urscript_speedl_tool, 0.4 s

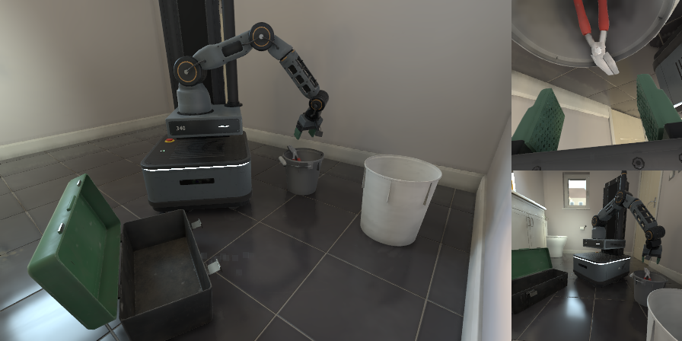R 224 343 1185, -20 88 43, -91 0 -42, 72. Camera 637, -1 41 91, 100 2 0

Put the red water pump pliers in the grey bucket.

speedl(in_tool([-0.007, 0.001, -0.016, 0.00, 0.00, 0.00]), a=5)
rq_move(60)
